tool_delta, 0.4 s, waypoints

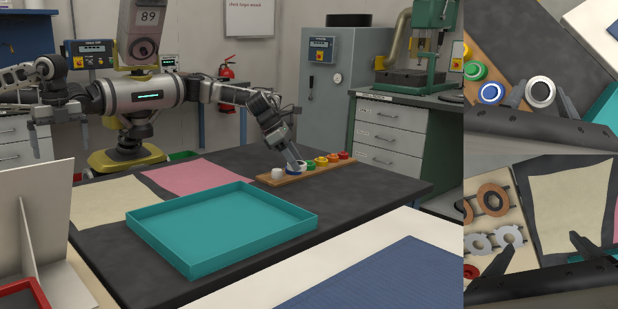R -440 308 1029, 0 100 0, 80 0 61, 110. L 192 391 1159, 55 82 -16, -27 0 -96, 57. Base. Camera 473, 0 30 95, 100 0 0

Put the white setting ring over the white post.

R500500500 L443455474508500489490 B500500500
